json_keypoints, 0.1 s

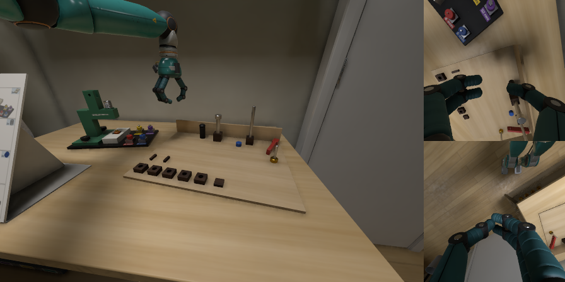R 332 -272 336, 0 0 -100, 0 100 0, 0, tips 0 -7 145, 12 3 146, -12 3 146. L 533 503 163, -2 -1 -100, 100 5 -2, 37, tips 0 28 129, 12 -27 131, -12 -26 131. Base. Head 37 26. Camera 181 55 268, 72 54 -44, 60 -80 0
{"right": {"points": [331.6, -272.8, 456.5, 331.7, -282.2, 336.4, 331.6, -262.2, 336.5], "thumb": [0.0, -7.2, 144.9], "index": [11.5, 3.0, 146.2], "middle": [-11.5, 3.0, 146.2]}, "left": {"points": [535.5, 503.7, 283.1, 561.8, 504.4, 162.6, 504.7, 501.7, 163.7], "thumb": [0.0, 27.7, 129.2], "index": [11.5, -26.6, 130.8], "middle": [-11.5, -26.5, 130.8]}, "base": [0.0, 0.0, 0.000], "head": [0.644, 0.454]}

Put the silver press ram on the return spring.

{"right": {"points": [331.6, -273.0, 456.4, 331.7, -282.3, 336.3, 331.6, -262.3, 336.5], "thumb": [0.0, -6.2, 144.5], "index": [11.5, 1.6, 145.7], "middle": [-11.5, 1.6, 145.7]}, "left": {"points": [568.8, 455.4, 278.1, 594.0, 447.7, 157.6, 539.0, 463.4, 158.7], "thumb": [0.0, 27.9, 129.2], "index": [11.5, -26.7, 130.7], "middle": [-11.5, -26.4, 130.1]}, "base": [-0.2, 0.2, 0.000]}
